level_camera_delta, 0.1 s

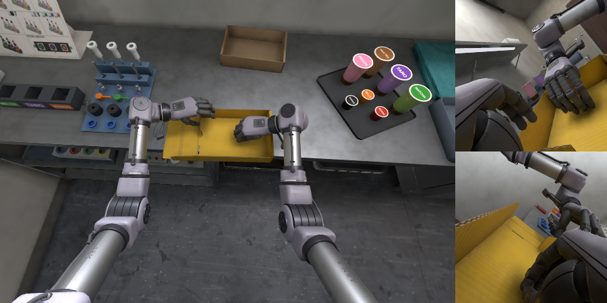R 58 711 328, -36 93 3, -93 -36 5, 0, tips 16 49 119, 21 57 124, 5 56 124, -12 59 121, -31 60 110. L -87 660 391, 56 81 15, -79 58 -20, 60, tips 15 -9 124, 24 -84 125, 5 -84 125, -14 -85 122, -36 -84 109. Base. Head 3 69. Camera 1563, 0 93 36, 100 0 0

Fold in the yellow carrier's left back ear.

R501514496499501498500t499494503i500497500m500500501r500500500l500500500 L532501510500502500499t502500500i500500500m500500500r500500500l500500500 B500500500
